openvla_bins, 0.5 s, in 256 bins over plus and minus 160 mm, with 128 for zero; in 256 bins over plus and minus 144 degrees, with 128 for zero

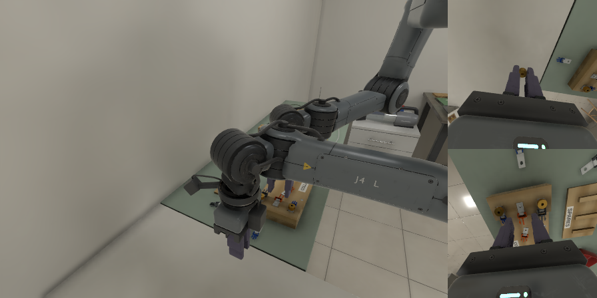R 160 116 628, 4 88 47, -85 -22 48, 38. L 31 193 434, 4 88 47, 50 -43 75, 16. Base. Camera 1279, -4 -88 -47

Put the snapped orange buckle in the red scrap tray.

129 145 137 128 128 128 104 128 128 128 128 128 128 0 128 128 128
